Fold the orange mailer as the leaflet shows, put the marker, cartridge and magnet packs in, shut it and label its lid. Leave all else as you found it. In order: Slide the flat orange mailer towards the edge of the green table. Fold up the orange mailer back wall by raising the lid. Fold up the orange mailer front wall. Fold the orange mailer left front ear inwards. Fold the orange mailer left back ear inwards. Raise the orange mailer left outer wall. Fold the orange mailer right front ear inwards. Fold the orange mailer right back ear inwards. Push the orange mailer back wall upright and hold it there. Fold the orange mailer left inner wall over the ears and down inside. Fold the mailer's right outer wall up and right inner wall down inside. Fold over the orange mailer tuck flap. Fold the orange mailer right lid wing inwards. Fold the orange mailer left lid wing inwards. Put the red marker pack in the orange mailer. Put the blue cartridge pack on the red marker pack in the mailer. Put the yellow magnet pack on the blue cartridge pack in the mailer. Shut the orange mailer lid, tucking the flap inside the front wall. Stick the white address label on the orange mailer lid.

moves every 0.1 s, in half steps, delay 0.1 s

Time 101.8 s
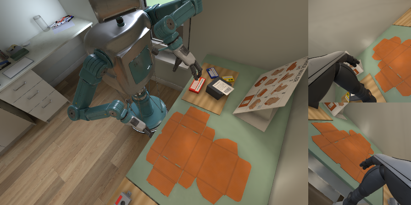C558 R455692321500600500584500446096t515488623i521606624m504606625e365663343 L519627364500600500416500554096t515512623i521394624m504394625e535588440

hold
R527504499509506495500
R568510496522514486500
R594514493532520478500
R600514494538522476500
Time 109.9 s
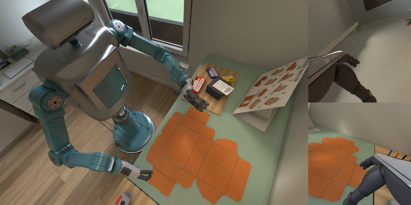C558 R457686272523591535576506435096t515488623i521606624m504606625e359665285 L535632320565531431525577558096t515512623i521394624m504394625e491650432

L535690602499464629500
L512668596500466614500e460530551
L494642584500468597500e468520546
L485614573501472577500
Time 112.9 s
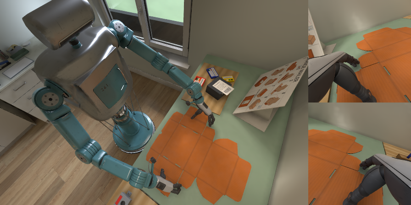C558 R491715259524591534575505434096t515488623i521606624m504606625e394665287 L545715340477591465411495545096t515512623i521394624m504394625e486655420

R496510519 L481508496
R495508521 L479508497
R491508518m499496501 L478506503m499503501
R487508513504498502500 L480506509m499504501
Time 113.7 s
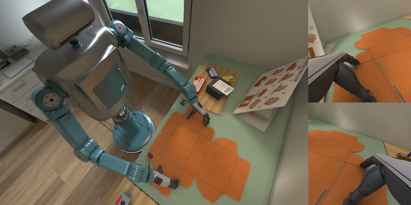C558 R487716265525591534575504435096t515488623i521606624m505609625e389668289 L537716342478591464410496544096t515512623i521394624m505391625e483659427

R452508533502496503500m498493501 L442508539502496503500
R449508535502496503500 L439508542502496503500e470516562
R447508536502496503500 L437508543502496503500m498506501
R450508537503496505500m498494501 L437508543502496503500
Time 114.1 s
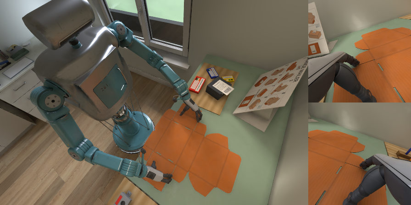C558 R478716271524591534577503437096t515488623i521606624m505607625e378671291 L526716349480591463409496541096t515512623i521394624m505393625e476664439

R452508535503496505500 L439508542503496505500
R454508532503496505500 L444508538503496505500
R460508527504496502500 L451508531
R467508523504496502500 L460508527501498504500
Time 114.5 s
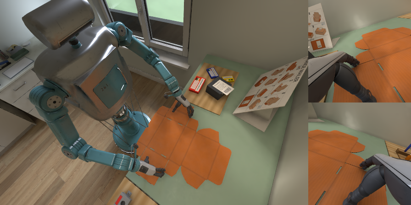C558 R469715278523591534579504439096t515488623i521606624m504606625e368672294 L515716357481591463408496539096t515512623i521394624m504394625e469667450

R475508517 L470508520
R483508511503498505500 L480508514503498505500
R490508507 L487508506
Rm499496501
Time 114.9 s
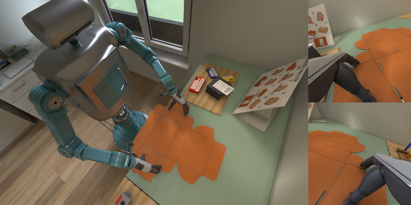C558 R464715281523591535580503440096t515488623i521606624m504606625e363671295 L509716361481591462407496538096t515512623i521394624m504394625e465667455

hold
L497508502
hold
R498502501t500505501i500495501m500493500 L499502503
R501492494502500503500t500511501i500489501m500488500 L505490504501500502500
R507482488503504501500t500512501i500488501m500488500 L511474502500500500500
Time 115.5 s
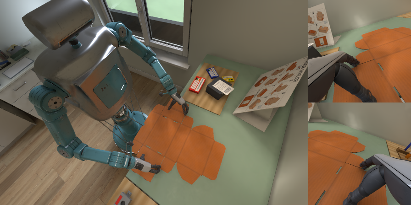C558 R464715281522591536580504440096t515489623i521604625m504605625e362671295 L509715361481591463407495537096t515512623i521394624m504395625e465667455

R513474484507508500500t500513500i500488500m500488500 L517456496m500499500
R523470480520514501500t500512500i500489500m500488500 L499454484495502496500m501496500
R537464472534526501500t500512500i500489500m500488500 L465464466485508489500m501496499
R545462467544534501500t500505500i500498500m500499500 L434480453478512486500m501497499
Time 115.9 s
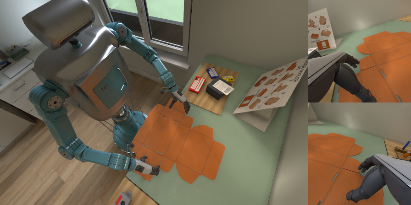C558 R467711278524588541577509436069t515505624i521588626m504589625e366671293 L510708360482591462408497538096t515512623i521394624m503397626e467666455

R547466466550538502500t500514500i500493500m500497500 L419490449474514484500e450524498
R545476467553538503500t500503500i500497500m500497500 L416496448476514482500
R544484468553538503500t500507500i500494500 L415500449476514482500
R542492469551540504500t500497500i500500499 L415502449474514484500
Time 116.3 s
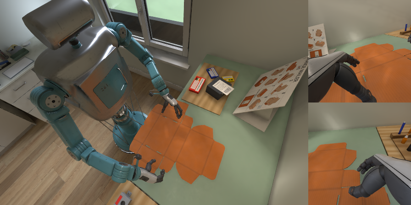C558 R477703272536570561558535426050t515517625i521580626m504583625e379671291 L495705349488585449412515546096t515512623i521394624m504394625e457671455

R541500472551540504500 L415504449474516484500
R540506473551538504500i500501500 L424516452477514484500
R540508473550538502500 L436534459481510486500
R541508475550540502500 L452542472486508490500
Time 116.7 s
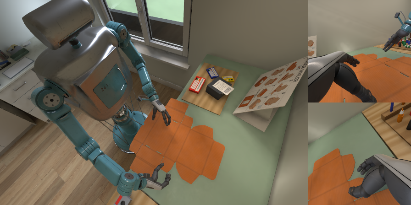C558 R486701266554546571536564432051t515514625i521580625m504581625e391669291 L478706338492576435420534550096t515512623i521394624m504394625e442676451

R539510476551540504500 L478538489
R531508481540530502500 L496534498
R516504492518516502500 L503532501
L500526500
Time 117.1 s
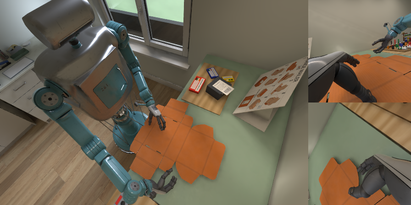C558 R495702261571522567519585451052t515514625i521580625m504581625e401665291 L472713335492572431424540551096t516512623i521394624m504394625e434677448

hold
L500504500
Lt499500500
hold
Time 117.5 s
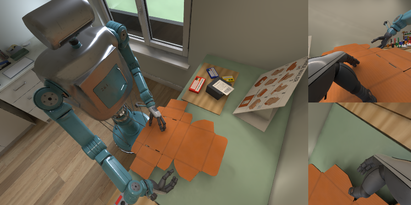C558 R495702261573521565517586452052t515514625i521580625m504581625e401665291 L472717335492572431424540551096t516512623i521394624m504394625e434677447

R501500504502498499500 Lt498500500
R509498523504492495500
R519496545507484493500e509496503
R526498555509482492500e511492498
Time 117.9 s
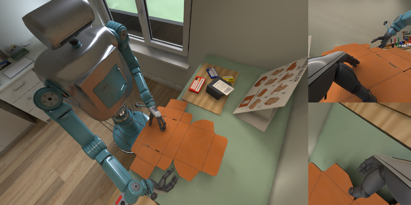C558 R496702263572520567520586454052t515514625i521580625m504581625e402665292 L472717335492572431424540551096t516512623i521394624m504394625e434677447

R525498551509484492500 Lt497500500
R522500543508486494500
R523500540507488495500
R524500539507488495500 Lt497500500
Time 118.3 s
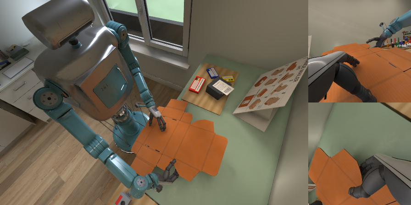C558 R501701274564511576530588462052t515514625i521580625m504581625e405663292 L472717335492572431424540551096t516512623i521394624m504394625e434677447

R520500537505488494500 L500500500499500503500
R507496524503492491500 L501502502500500514500
R493492512500494486500 L502504503501500526500
R487488506499496484500 L502506503500500532500
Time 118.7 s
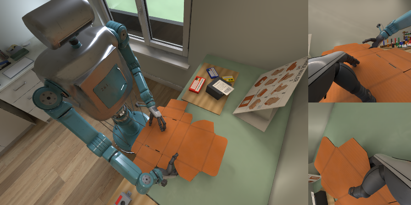C558 R504701281558505581537587468052t515514625i521580625m504581625e409662293 L472717335489572431422537550096t514512623i521394624m504394625e435677447

R485488506499496484500 L502508503501500533500t499501500
R485488506500494483500 L502510503502500535500t501500500m498502501
R483486507499494484500 L502512503503500537500t502500500
R472476512494492477500e457522505 L502516503503500537500
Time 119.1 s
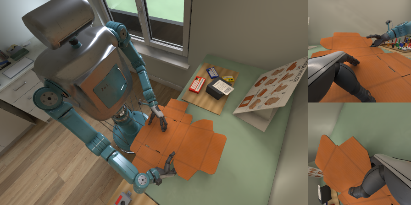C558 R501698283556499583548582469053t515514625i521583625m504581625e405665295 L472716335474567431416519550096t513512623i521394624m507391624e445676449

R459466521490490471500e435528501 L501518504503500537500m496504502
R450466527482486466500i500496500m500497500e430526500 L498518504505500525500m495505502
R449470528475482464500 Lm492506502
R447478529471480461500i500497500m500495500 Lm492507502
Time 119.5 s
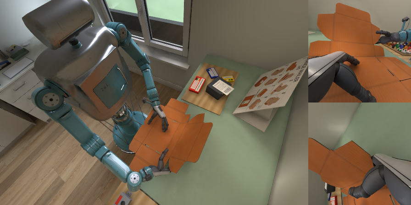C558 R493692287549497587565568466054t515514625i521581625m504584626e394670296 L472717335461560430413502550096t515512623i521394624m509391625e453673450

R448488526470478460500 Lm491507502
R451496524470476463500m500494499 Lm491508502
R453502523467474466500 Lm490507502
R454508522466474468500i500501500m500494499 Lm490507501
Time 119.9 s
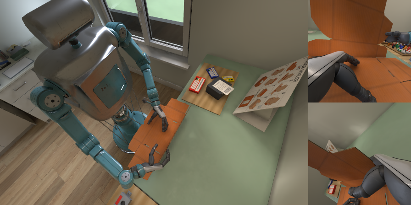C558 R481689293535505594585540466052t515514624i521579626m504582626e385673298 L472716335461560430413502550096t515512623i521394624m508392625e453673450

R456512520464476469500 Lm491507501
R456518520463478467500 Lm491508501
R456522520463480467500i500501500m500495499 Lm490508501
R454528522463482467500
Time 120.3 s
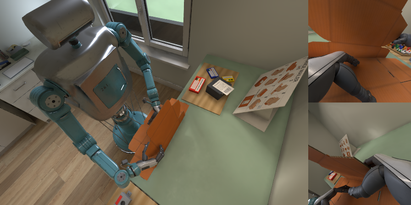C558 R471692297522523595596509475051t515514625i521579626m504580626e380674299 L472716335461559430414502550096t515512623i521394624m507393625e453673450

R457528522466484468500 Lm490508501
R473520514478490479500 Lm489508501
R491508504 Lm489509501
hold
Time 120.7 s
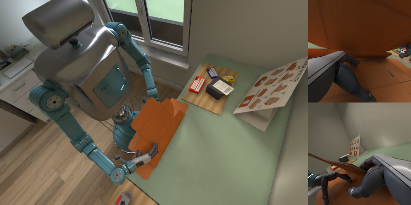C558 R463698301520540589598484486052t515513625i521580625m504580625e374675302 L472716335461559430414503550096t515512623i521394624m506393625e454673450

Lm489509501
hold
R505496497506502508500t500494500i500506500m500502499
R514488493516508516500t500486500i500511500m500509499
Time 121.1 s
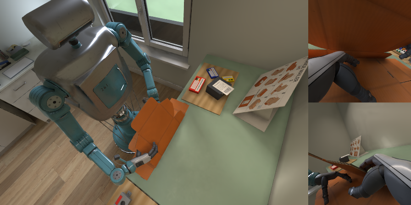C558 R463698301519540590598484486052t515513625i521580626m504580625e374675302 L472716335461559430414503551096t515512623i521394624m505393625e454673450

R521482488523514523500t500479499i500516500m500514500 Lm490510502
R524480486526516524500t501484500i500517500m499521500 L496520508508498509500
R527482486526514524500t500486498i500512499m499522498
R527486486526514524500i500508498m499520497 Lm490510501
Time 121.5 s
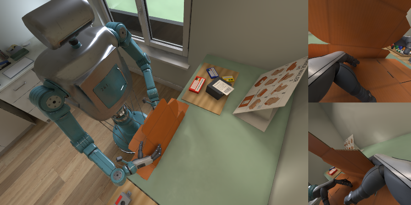C558 R467694299523528593597502476092t515493624i521600626m504600625e376675301 L472715335461559429414503550096t515512623i521394624m504393626e454673450

R527488486527516522500i500504499m500509499
R529490485527518522500m500499501
R529492485526518521500m501494502
R530494484525518522500
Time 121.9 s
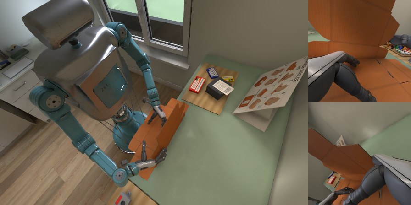C558 R473691296530514594592524468096t515487623i521605624m504611624e378675301 L472715335461559429414503550096t515512623i521394624m504393626e454673450

R533496485525518522500m500497501
R535500484524518525500
R535502481524518525500 Lm490511501
R539504479522516526500
